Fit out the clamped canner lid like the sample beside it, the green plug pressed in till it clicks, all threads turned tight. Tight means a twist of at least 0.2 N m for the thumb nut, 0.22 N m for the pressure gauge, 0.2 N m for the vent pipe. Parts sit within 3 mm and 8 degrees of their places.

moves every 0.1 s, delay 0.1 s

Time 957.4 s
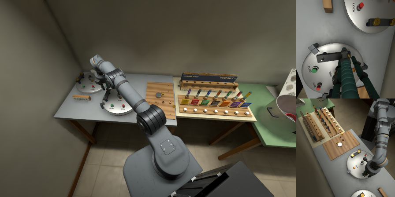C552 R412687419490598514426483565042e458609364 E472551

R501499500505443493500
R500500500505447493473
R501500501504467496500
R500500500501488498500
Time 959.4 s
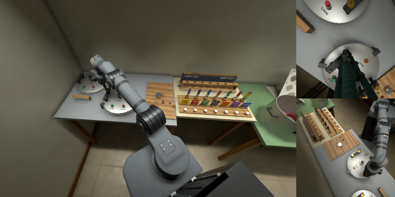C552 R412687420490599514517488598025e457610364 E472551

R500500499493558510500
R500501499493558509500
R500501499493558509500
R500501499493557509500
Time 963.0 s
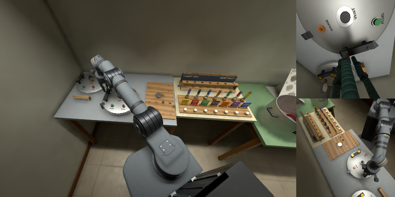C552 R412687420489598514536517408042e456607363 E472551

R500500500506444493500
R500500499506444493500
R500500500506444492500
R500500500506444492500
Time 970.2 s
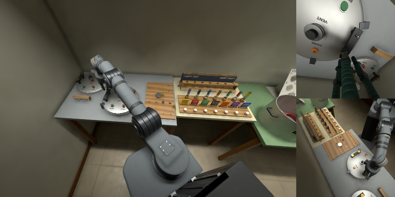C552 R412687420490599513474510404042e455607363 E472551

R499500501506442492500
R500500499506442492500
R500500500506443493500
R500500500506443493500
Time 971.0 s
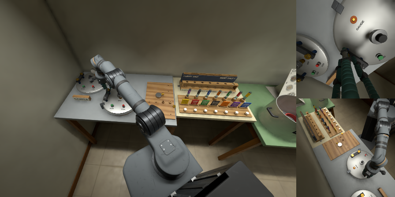C552 R412687419489599513599512491042e457609365 E472551

R502501502507442492500
R501501502506443492500
R500500500506442492500
R499500499506442492500
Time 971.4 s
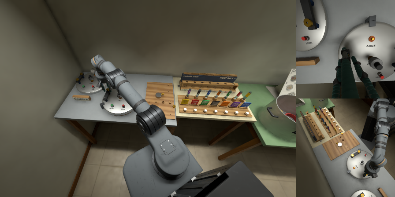C552 R412687420489599513579500562042e457610365 E472551

R500499500507442492500
R501500500506443492500
R501500500506443492500
R499500500506442492500
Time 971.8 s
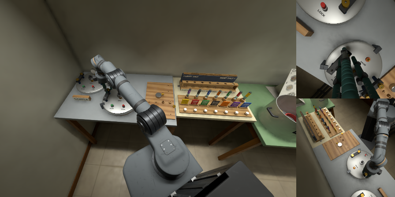C552 R412687420489599513494486599042e458610365 E472551

R500501500506442492500
R501501500507443492500
R501501501507443492500
R501500501506443492500
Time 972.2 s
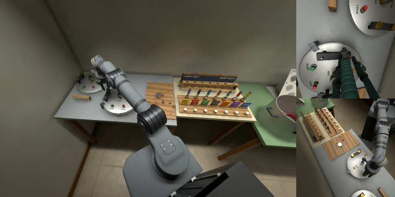C552 R412687420489598514420483558042e458609365 E472551

R499500500506446492473
R499500499504466495500
R500500499501487498500
R501500501500498500500
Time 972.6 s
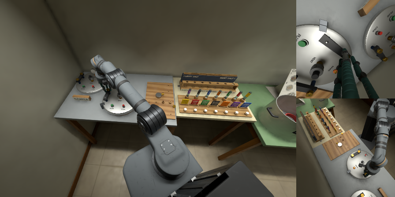C552 R412687420489598514401488509027e458610365 E472551

hold
R500501499
hold
hold
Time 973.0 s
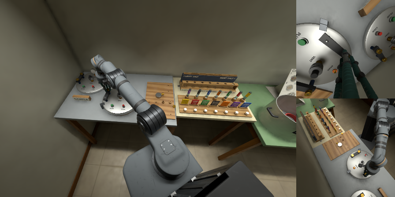C552 R412687420489598514401488510025e458610365 E472551

R500501499499504501500
R500501499497524503500
R500501499495545506500e500501500
R500501499494556508500
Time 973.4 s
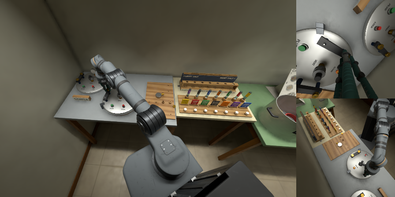C552 R412687420490599514411485542025e458610365 E472551

R500500499493558509500
R499500499493558509500
R499500499493558509500e502503501
R499499499494558510500
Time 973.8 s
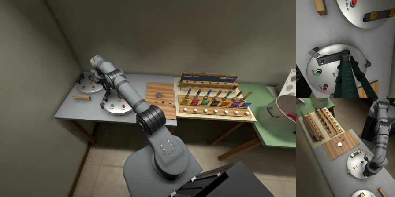C552 R413688419491599514464484592025e457610364 E472551

R500499500494558510500
R500499500493558510500
R500499499493558509500
R500499499494558509500
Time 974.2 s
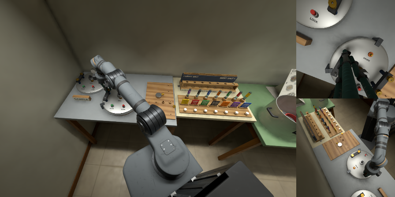C552 R413688420490599514548493587025e458610364 E472551

R499499499494557509500e502498500
R499499500494558509500
R499499500494558509500
R499499500494558509500
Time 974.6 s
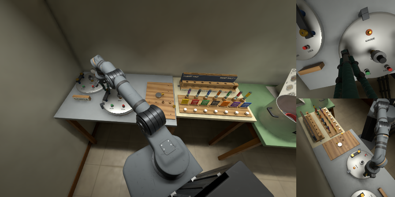C552 R412688420490599514598507521025e457610364 E472551

R499499500494558509500
R500500500494559510500
R500500501494558510500e503499503
R500500500493558509500
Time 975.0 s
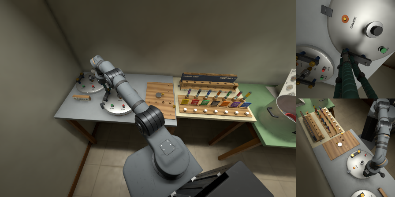C552 R412688420490598514571517432025e457608364 E472551

R500500500493558509500
R500500500494557509500
R500500500494558509500
R500500500494558508500
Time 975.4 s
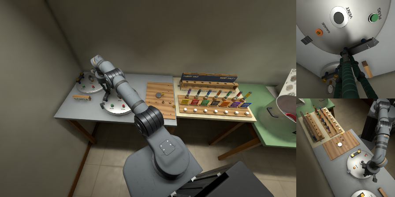C552 R412687420489599514504514401025e456608364 E472551

R500500500494557508500
R500500500494558509500
R501500500494554508500
R501500500496534505500
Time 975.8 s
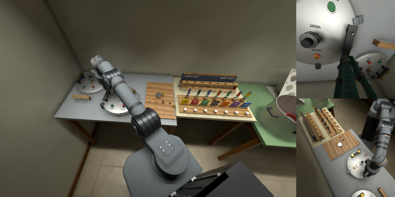C552 R412687420489598514427502431025e455608363 E472551

R501500500498513502500
hold
hold
R501500499500499501517
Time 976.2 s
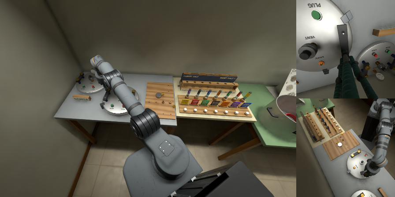C552 R412688420490599514415499448025e454609362 E472551

hold
hold
R500500501
hold
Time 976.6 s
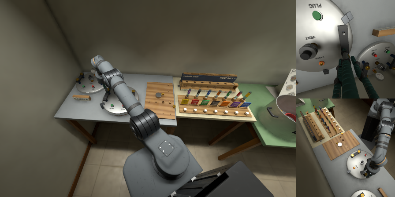C552 R412687420489598514415498447042e454608362 E472551

hold
R500501500500496499500
R500501500502477497500
R500501500505456494500
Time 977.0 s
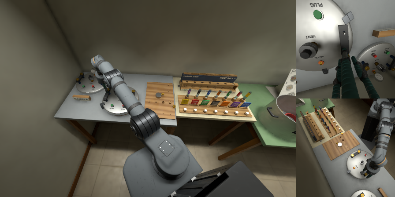C552 R412687420489599513418499442042e455608363 E472551

R500501501506445492500
R502502502507442492500
R500502502506443493500
R500500501506443493500
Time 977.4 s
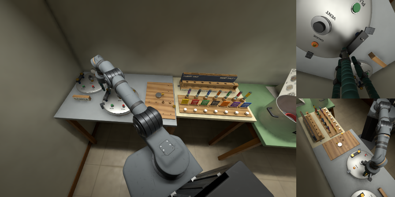C552 R412688420489599513496513401042e456608364 E472551

R499499500506443492500
R500500500506443492500
R499501500506443493500
R500500501506443493500
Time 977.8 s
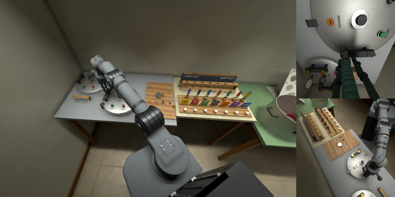C552 R412687420489599513572517433042e457609364 E472551

R501500500506442492500
R502501501507443492500
R501502501507443492500
R502502502506443492500
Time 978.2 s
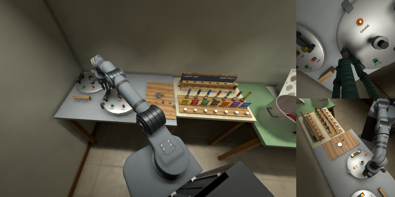C552 R412687420489598514599509512042e457608365 E472551

R501502502506443492500
R499500500506443492500
R499499499506443492500
R500499500506443493500
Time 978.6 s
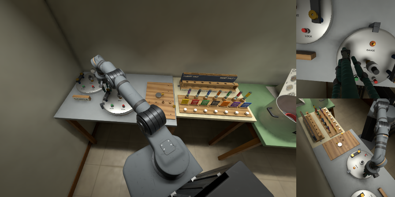C552 R412687420490599513566497575042e457610365 E472551

R500500500506443492500
R500500500506447493473
R499501499504466495500
hold
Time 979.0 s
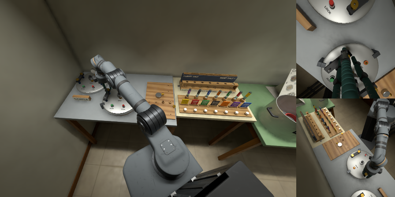C552 R412687420489598513490485598036e458609365 E472551

R500501501
hold
hold
hold
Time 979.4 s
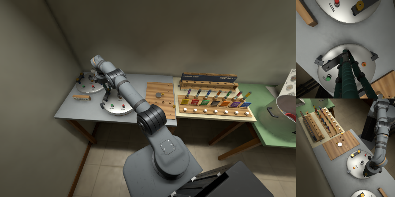C552 R412687420489599514488485598025e458610365 E472551

hold
R500500500499503501500
R500500500497521503500
R500500500495541506500
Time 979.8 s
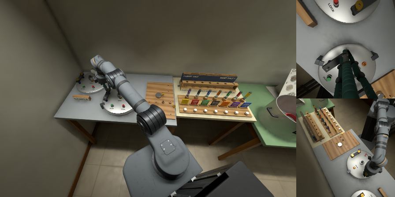C552 R412687420490599514501486599025e457610364 E472551

R500500500494551508500e504501501
R500501500494552509500
R500501500494552509500
R500501500494553508500
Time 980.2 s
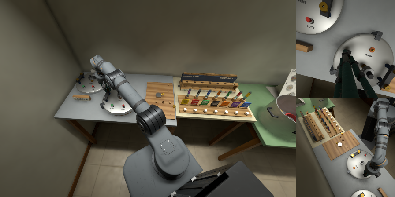C552 R412687419490599513562496578025e457611364 E472551

R500501500494553508500
R500501500495553508500
R500501500494552508500
R500501500494552508500e503502501
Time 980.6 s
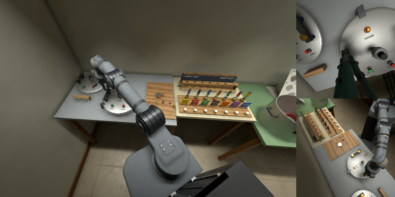C552 R412687420490599514599510502025e457610364 E472551

R500501500494552508500
R500501500494552508500
R500501500495547508500
R500501499496541506500
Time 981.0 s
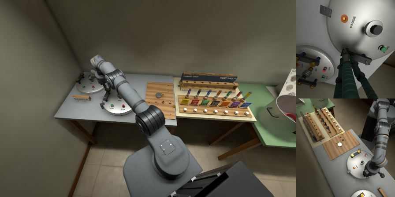C552 R412687420490599514578516440025e457610364 E472551

R500501499495538506500
R500501499495537506500
R500501499496537506500
R500501499496537506500
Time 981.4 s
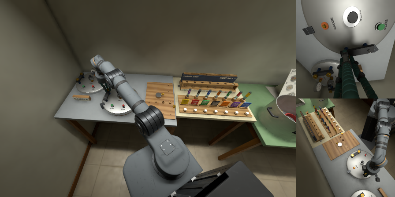C552 R412687420490598514526516405025e456609364 E472551

R500501499495537506500
R500501499495537506500
R500501499495537506500
R499501499496534506500
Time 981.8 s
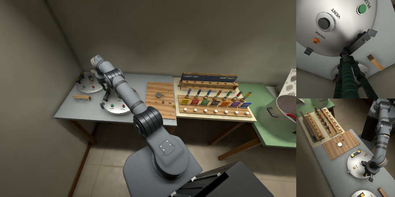C552 R412688420490599514471510405025e456609363 E472551

R499500499497522504500
hold
hold
hold
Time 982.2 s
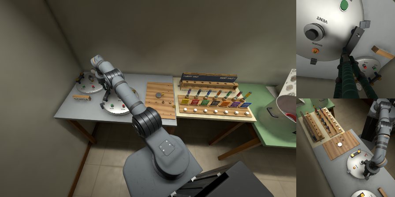C552 R412688420490599513453507412025e455609363 E472551

R499500499499510502500
R500500499498521503500
R500500499497525504500
R500500499497524505500
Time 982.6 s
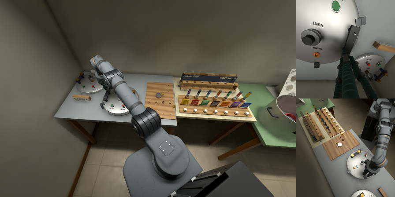C552 R413688420490599513433504426025e455609362 E472551

R500500499498516504500
hold
R499500500500501501500
hold
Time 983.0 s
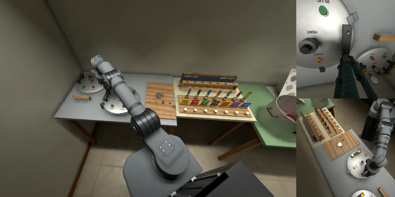C552 R412688420490599513423501436025e455609362 E472551

hold
R500500499500499501517
hold
hold
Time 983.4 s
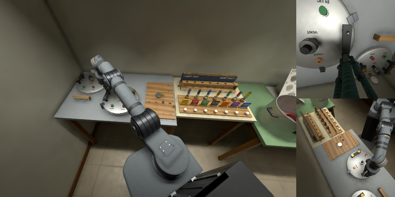C552 R412687420489599513423501436032e455608363 E472551

hold
hold
hold
R499501501501497500500
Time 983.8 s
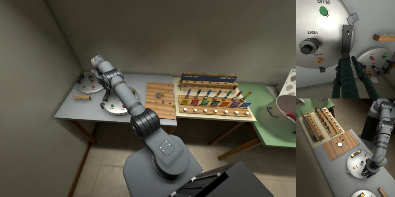C552 R412687420489599513423500436041e455608363 E472551

R499501501502479497500
R499501501504459494500
R500502502506450493500
R502502502506452494473
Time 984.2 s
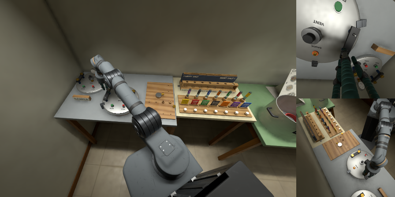C552 R412687419489599513462508408042e455608363 E472551

R502502502504469496500
hold
R500500501500498500500
hold
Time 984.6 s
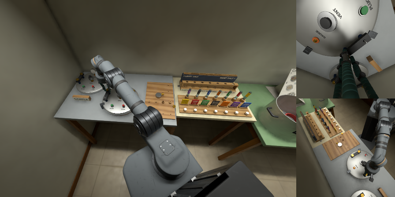C552 R412688420489598514489512401026e456607363 E472551

hold
hold
hold
R500500499500501500500
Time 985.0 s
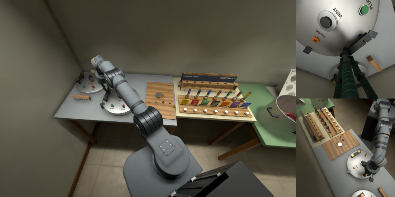C552 R412688420489598513489512401025e456607364 E472551

R500500499499510501500
R500500499498520503500
R500500499497525504500
R500500499496525504500
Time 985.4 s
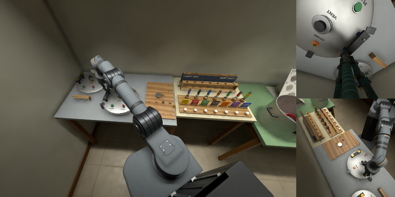C552 R413688420490598514471511405025e456607363 E472551

R500500499497517504500
hold
hold
R500500500500501501500
